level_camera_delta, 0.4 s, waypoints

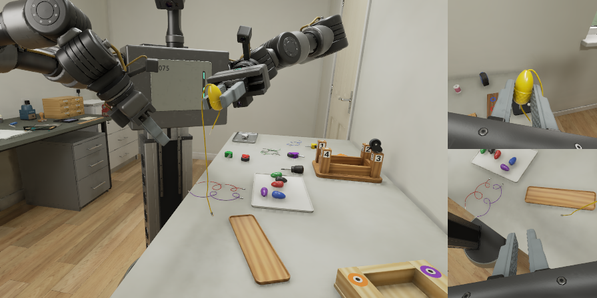R -135 146 587, 51 78 37, 56 2 -82, 15. L -10 49 470, -41 28 -87, -86 18 47, 23. Base. Camera 406, 1 28 96, 100 -3 0

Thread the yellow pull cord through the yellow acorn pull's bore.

R471536538489527539500 L496534463521462507477
